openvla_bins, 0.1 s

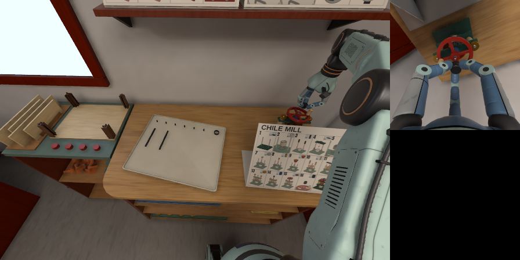R 490 -114 678, 0 62 78, -58 -64 50, 16, tips 0 -14 146, 14 9 146, -14 8 146. Base. Camera 701, 0 -63 -77

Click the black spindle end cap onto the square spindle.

128 130 130 128 128 128 2 128 128 128 128 128 128 128 128 128 128 128 128
